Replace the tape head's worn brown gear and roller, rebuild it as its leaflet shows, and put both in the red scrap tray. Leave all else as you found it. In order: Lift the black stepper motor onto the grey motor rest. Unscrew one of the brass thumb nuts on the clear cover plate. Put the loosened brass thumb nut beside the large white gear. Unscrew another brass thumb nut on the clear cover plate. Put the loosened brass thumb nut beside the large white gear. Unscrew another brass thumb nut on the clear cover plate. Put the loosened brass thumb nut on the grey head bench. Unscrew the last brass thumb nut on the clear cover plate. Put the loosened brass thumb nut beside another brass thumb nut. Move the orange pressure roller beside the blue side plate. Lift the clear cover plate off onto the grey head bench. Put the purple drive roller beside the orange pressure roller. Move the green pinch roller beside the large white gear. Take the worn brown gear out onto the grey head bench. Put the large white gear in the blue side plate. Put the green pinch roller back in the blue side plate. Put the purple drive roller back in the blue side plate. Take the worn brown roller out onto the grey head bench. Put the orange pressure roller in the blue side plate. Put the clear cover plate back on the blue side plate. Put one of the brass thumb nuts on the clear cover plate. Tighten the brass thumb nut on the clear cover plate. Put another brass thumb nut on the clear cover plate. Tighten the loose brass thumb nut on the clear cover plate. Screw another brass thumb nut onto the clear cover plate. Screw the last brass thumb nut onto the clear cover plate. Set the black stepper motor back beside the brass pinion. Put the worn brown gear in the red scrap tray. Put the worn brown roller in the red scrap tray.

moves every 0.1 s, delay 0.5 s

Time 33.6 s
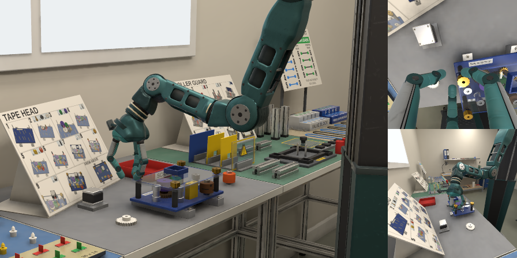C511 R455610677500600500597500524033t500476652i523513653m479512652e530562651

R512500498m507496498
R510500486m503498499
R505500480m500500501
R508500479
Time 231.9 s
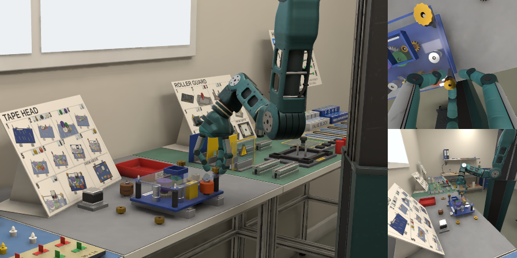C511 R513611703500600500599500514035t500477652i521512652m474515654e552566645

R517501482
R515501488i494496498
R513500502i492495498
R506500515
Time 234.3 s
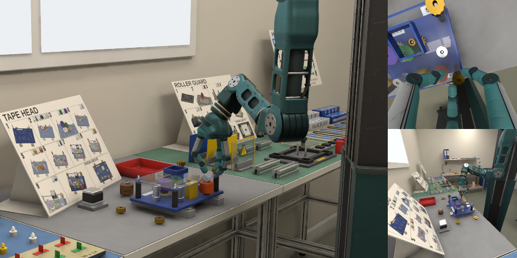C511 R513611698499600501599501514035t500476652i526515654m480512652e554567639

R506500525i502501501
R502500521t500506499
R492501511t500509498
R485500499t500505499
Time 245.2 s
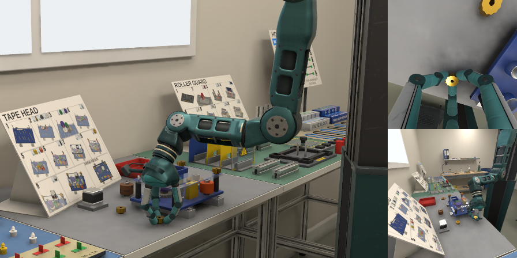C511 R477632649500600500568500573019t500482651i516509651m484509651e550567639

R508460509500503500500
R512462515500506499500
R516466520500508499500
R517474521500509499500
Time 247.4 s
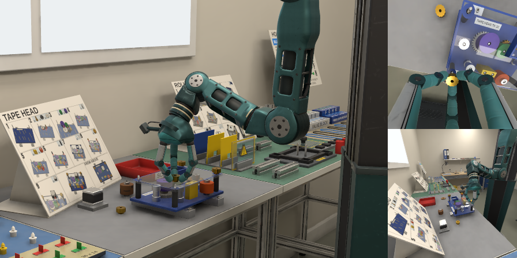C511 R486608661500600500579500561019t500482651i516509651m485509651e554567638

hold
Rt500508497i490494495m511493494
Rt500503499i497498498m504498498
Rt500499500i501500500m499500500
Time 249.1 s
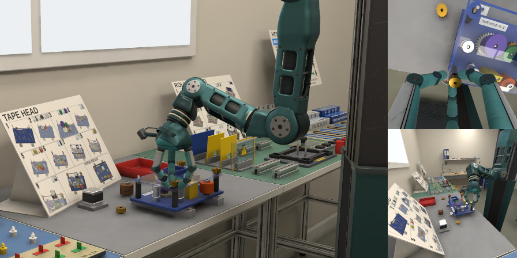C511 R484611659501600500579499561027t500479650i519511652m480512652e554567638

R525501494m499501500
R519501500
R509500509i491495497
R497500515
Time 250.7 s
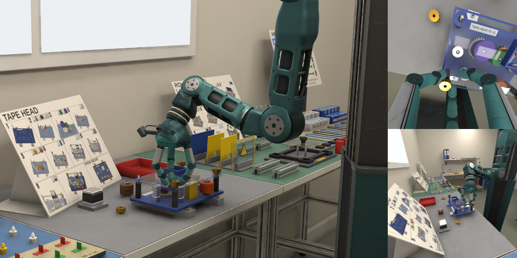C511 R484611665501600500579500562032t500477652i521512652m477513652e551567640

R520500501m500500501
R523500498m499501501
R524501493
R517501500i493496498
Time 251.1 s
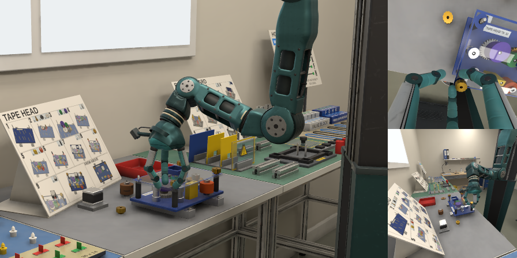C511 R481611658500600500579500562032t500476652i521512652m479512653e551567639

R508501510i491495497
R497500516
R489500516i499500500
R489500520
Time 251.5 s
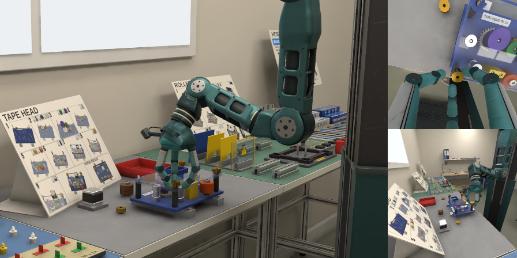C511 R488610658499600500579500562037t500476652i528516654m480512653e557567636

R493500524i501501501
R492501516t500507499
R488501502
R488500489
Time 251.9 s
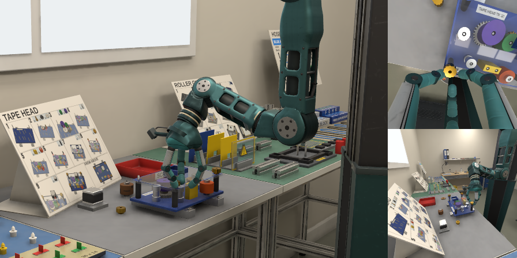C511 R491611661500600499579501562031t500474652i520511652m479512653e558567635

R491499482t500500499
R488499481t500499500
R483500483m504498498
R491500486m507496497
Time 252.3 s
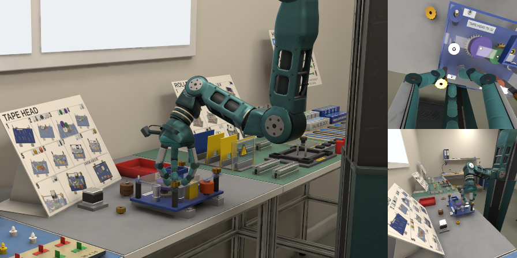C511 R486611667500600499579500562031t500475653i521512653m479512653e552567639

R504500489m508496497
R515500495
R520500500m500500501
R523500498m499501501
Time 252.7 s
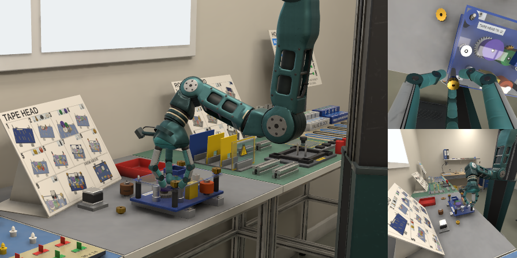C511 R482611661501600500579500562036t500476652i521512653m473515655e552567639

R524501492i497498498
R516501491i493496497
Ri491495497
Ri491495497
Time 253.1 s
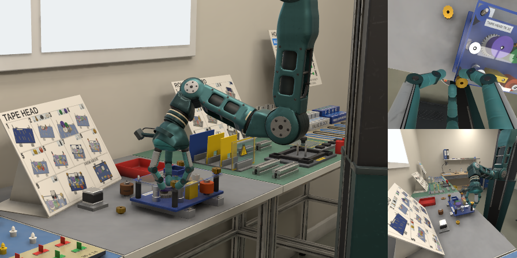C511 R483611658499600500579500562031t500476652i522513653m481511652e554567638

Ri491495497
R498500502
R500500508
R501500515i495497498
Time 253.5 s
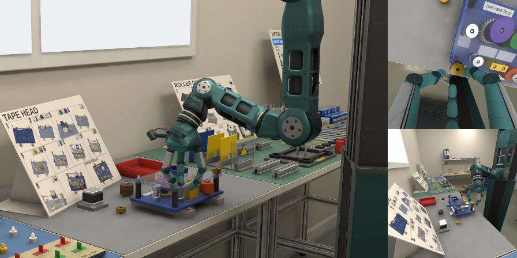C511 R491611656500600500579500562035t500476652i526515654m480512653e560567634

R495500517
R490500516i502501501
R490500520i504502502
R493500524i504503502
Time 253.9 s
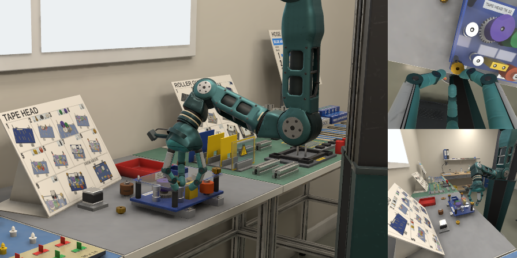C511 R491611657500600500579500561030t500476652i520511652m479512653e561567634

R491500516t500507498
R487500503t500508497
R489500489
R492500482t500499500
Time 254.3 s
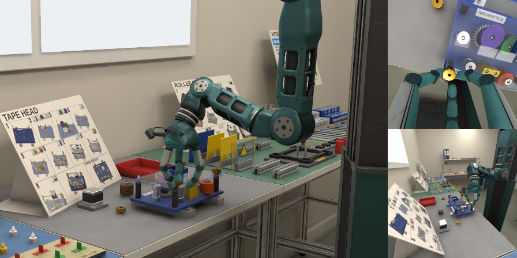C511 R489611662500600499578501562032t500471654i517510651m479512653e556567636

R488500480
R482500482
R490500485m506496498
R504500489m508496497
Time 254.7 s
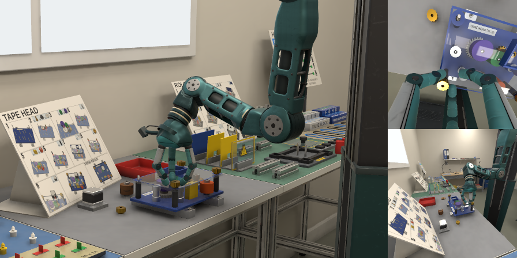C511 R484611667500600500579500562030t500477652i520512652m479512653e551567640

R516500496m503498498
R521500501m501500500
R523500498m499501501
R524501493
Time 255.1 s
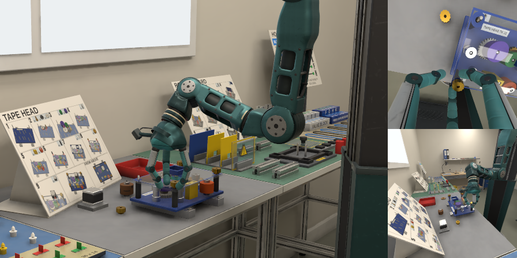C511 R480611659500600500579500562034t500476652i521512652m475514654e551567640

R517501499
R508500510i491495497
R496500516i495497498
R489501517i499499500
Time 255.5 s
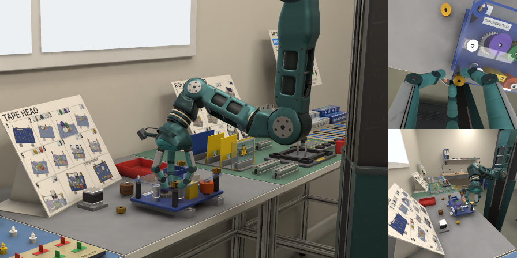C511 R486611658499600500579501562034t500476652i525515654m480512652e555567637

R490500520i501501500
R494500524t500503500
R492501515t500507499
R487501502t500508498
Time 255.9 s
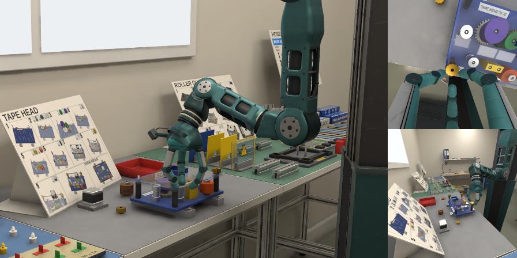C511 R491611660499600500579500562031t500476652i520512652m479512653e559567634

R488500489
R492499483t500500499
R488500480t500499500
R483500482
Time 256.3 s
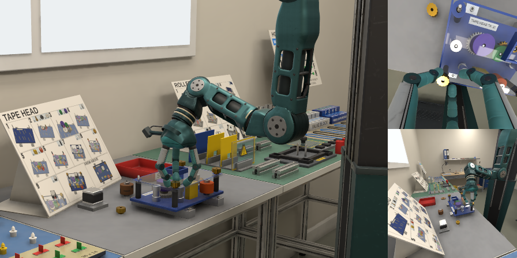C511 R487611667500600500579500562035t500471654i521512652m479512653e553567638

R491500485m507496498
R504500489m508495497
R515500495m504498498
R520500501m500500499
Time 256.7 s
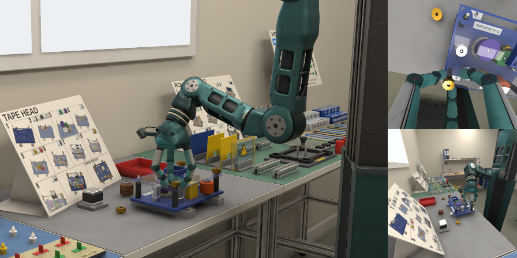C511 R484611663500600500579500562035t500477652i521512652m474515654e552567640

R523500499m499501500
R524501494m499501501
R518501499i493496499
R509500510i491495498
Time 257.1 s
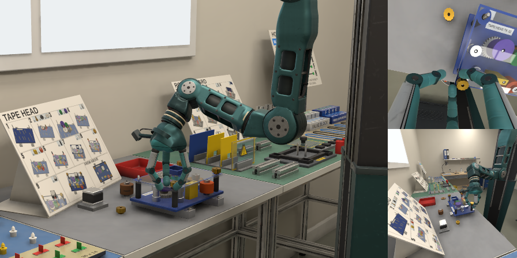C511 R482611657500600500579500562031t500476652i521512652m480511652e553567638

R496500516i495497499
R489501516i499500500
R489500520i501501500
R493501524
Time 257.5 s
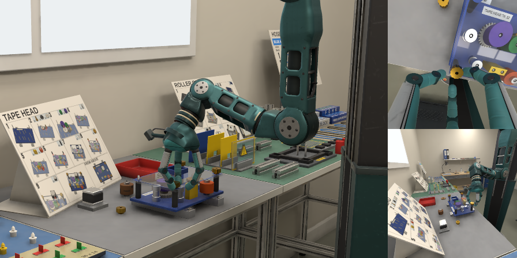C511 R490611657499600500579500562036t500476652i526515654m479512652e559567635

R491500517
R487500503t500508498
R488500490t500504499
R492500483t500501500
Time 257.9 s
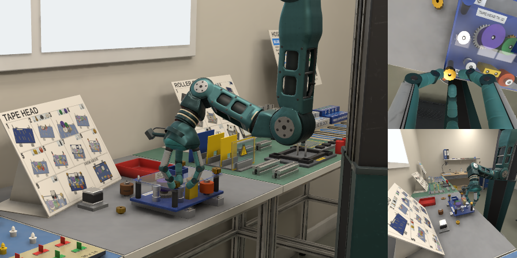C511 R489611662500600499578501562033t500472653i520511652m479512652e557567636

R488500480t500499500
R482500480
R490500484m507496498
R504500488m508495497
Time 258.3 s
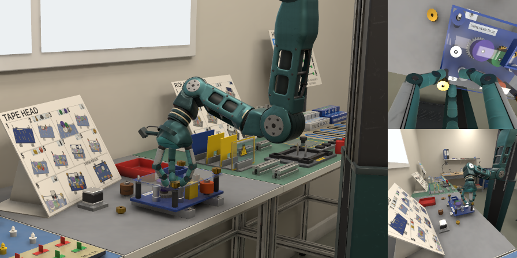C511 R484611666500600500579500562031t500477652i521512652m479512653e551567640

R516500496m507496497
R521500502m501499499
R523500499m499501501
R524501492m498501501
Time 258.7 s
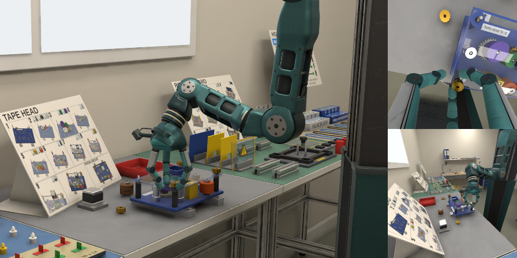C511 R480611659500600500579500562035t500476652i521512652m474515654e551567640

R517501497i494496498
R508502506i491495497
R492501511
R481500511i499499500
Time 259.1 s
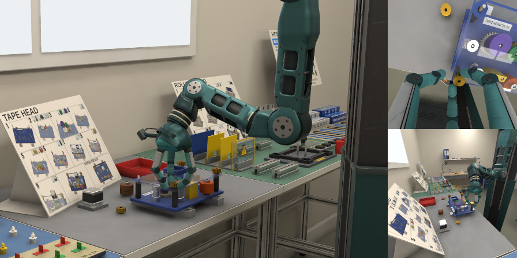C511 R486611658499600500579501562033t500476652i525514654m481511651e555567637

R484500507i501501501
hold
R500500500
hold
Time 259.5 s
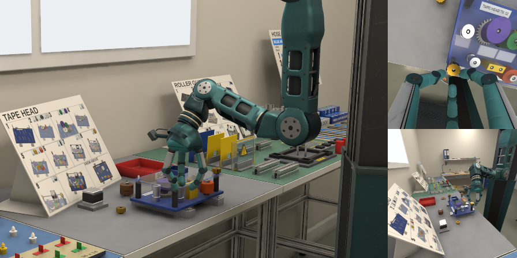C511 R491612659500600500579500562031t500476652i520512652m480512652e560567634

Rt500502500i498499500m502499500
Rt500508500i493496500m507496500
Rt500504500i497498500m503499500
Rt500504499i494496498m506497498
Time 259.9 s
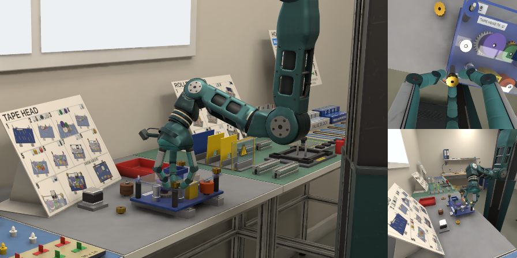C511 R486612661500600500579500562031t500476652i520512652m480512652e555567638

Rt500507496i489494494m511494494
Rt500512494i484491491m516491491
R500500500500502500500t500511495
R500500500500512500500t500508496i488493493m512493493
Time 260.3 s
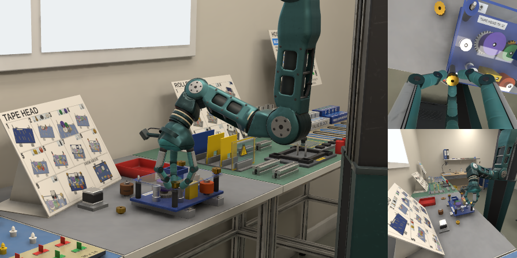C511 R486612661500600500579500562023t500481652i517510653m483510653e555567638

R500499500500522500500t500506497i490494495m510494495
R500499500500528500500t500507497
R499499500500527500500t500509496i488493494m511493494
R499499500501517501500t500510495i487492493m513492493
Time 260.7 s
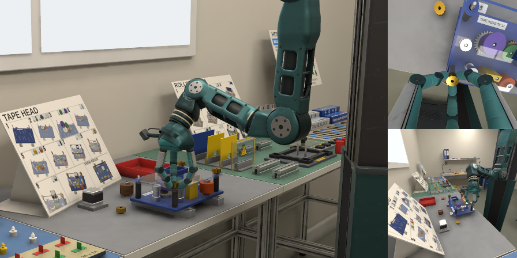C511 R486612661500600500579500561019t500482651i516509652m484509652e555567638

R499499500501507501500t500511495i486492492
Rm514492492
R499499500500500500500
Rt500508497i489494495m510494495
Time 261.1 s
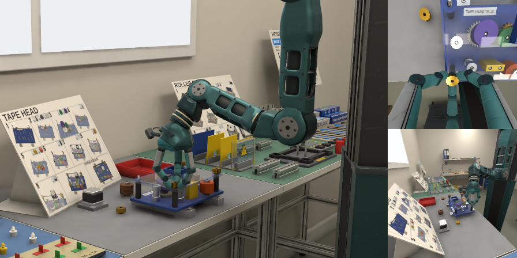C511 R486612661500600499594500534020t500481651i516509652m484509651e558567636

Rt500503499i496498499m504498499
R500499500t500499500i501500500m499500500
Rt500499500m499501500
Rt500498499i501501499m499501499
Rt500498499i502501499m499501499
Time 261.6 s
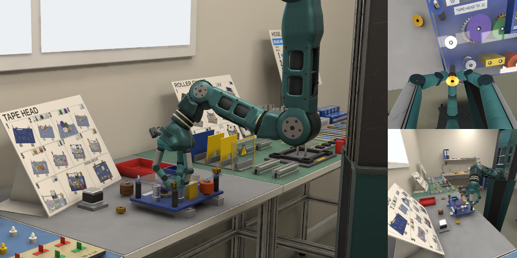C511 R486612661500600500597500524019t500482651i516509652m484509651e560567634

Rt500498500
Rt500499500
Rt500499501i501501501m499501501
Rt500498501i502501501m498501501
Rm498501501
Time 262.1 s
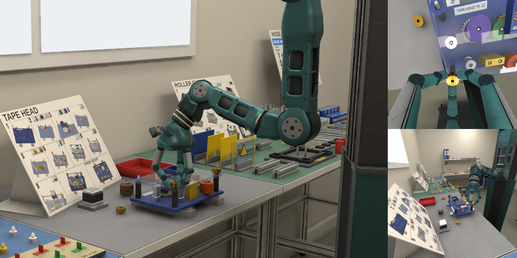C511 R486611661500600500597500524024t500480651i518510652m482510652e560567634

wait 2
R500492500t500499500
R499482500
R495472501
R488470502
R475479506500497499500
R464493508500493499500
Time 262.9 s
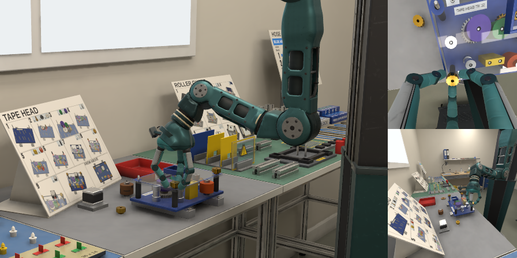C511 R486611661500600500597500524030t500477652i520512652m480512652e560567634

R456507510499491500500
R453515511499491500500
R455518510500492500500
R460519509500493501500
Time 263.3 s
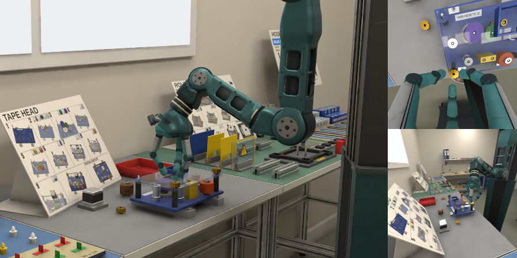C511 R484602661499600500597501524031t500476652i520512652m480512652e556567637

R469521507500494501500
R478523505500495501500
R485525503
R491526503
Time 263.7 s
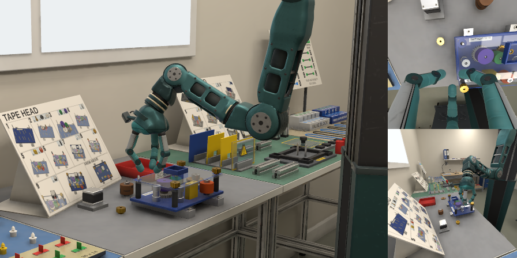C511 R467603665501600500594499535031t500476652i520512652m480512652e540565644

R495525502
R498522501
R500517500
R500512500
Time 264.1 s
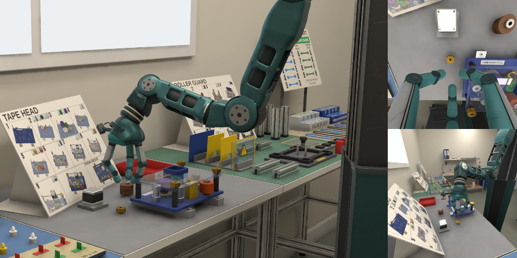C511 R453611667501600500590499543031t500476652i520512652m480512652e528562649

hold
hold
hold
hold
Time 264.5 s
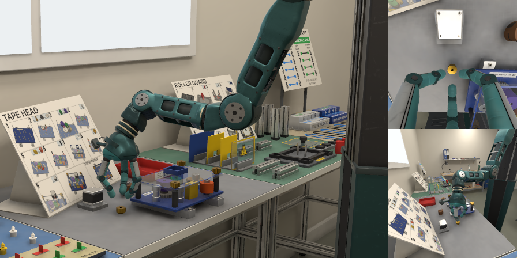C511 R450622668501600499590500544031t500476652i520512652m480512652e526561650

R500506500
R500512501
R499514501
R499513501
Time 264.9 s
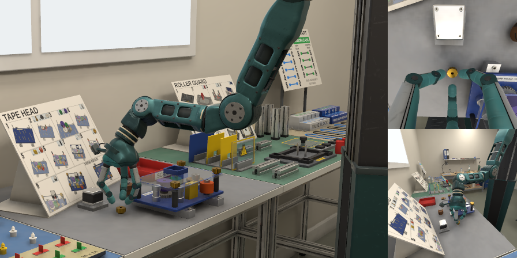C511 R450625668500600500590500544031t500476652i520512652m480512652e526561650

R500511500
R500507500
R500504500
hold
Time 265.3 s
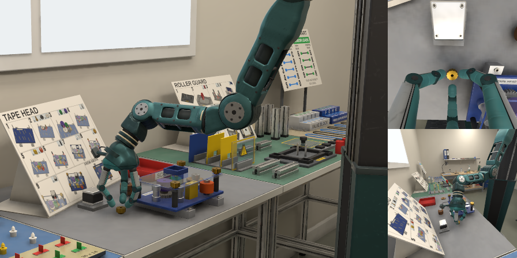C511 R450628668500600500590500544031t500476652i520512652m480512652e526561650

hold
Rt500502500i498499500m502499500
Rt500507500i493496500m507496500
Ri495497500m505497500
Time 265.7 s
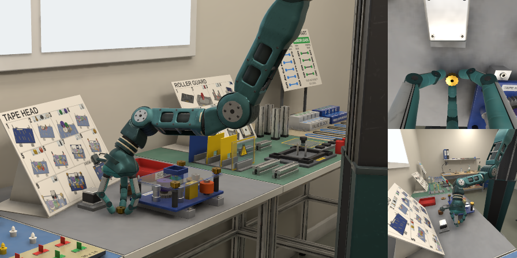C511 R450632668500600500590500544031t500476652i520512652m480512652e525560650

Rt500503499i495497498m505497498
R500500500t500507496i490494494m511494494
Rt500512494i485491491m516491491
hold
Ri487492493
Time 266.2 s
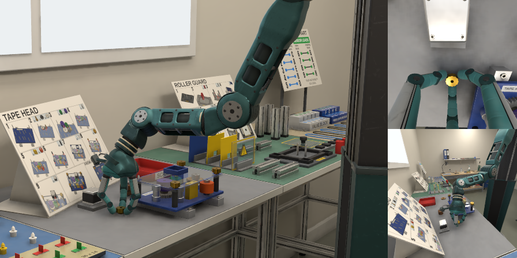C511 R450632668500600500590500544023t500480652i517510652m483510653e525560650

hold
hold
hold
R500490500
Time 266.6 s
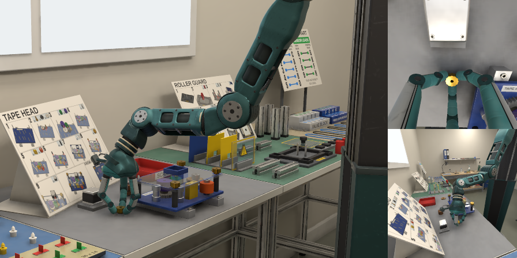C511 R450632668500600500590500544019t500481651i515509651m485509652e525560650

R500479500
R502467501
R505460503
R508454507500503500500
R512453512500506500500
R515457516500507500500
R518464517500507499500
